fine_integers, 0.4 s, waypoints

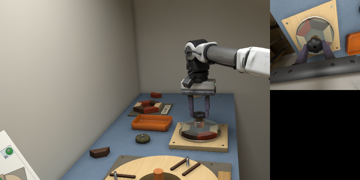R 575 204 95, 0 0 -100, 96 26 0, 40. Camera 163 1063 467, 60 -75 -27, -79 -60 -9
57533,20408,9537,-19021,-24945,-18,4046

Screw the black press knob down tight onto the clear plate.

57483,20503,9534,-27167,-15756,15,3052
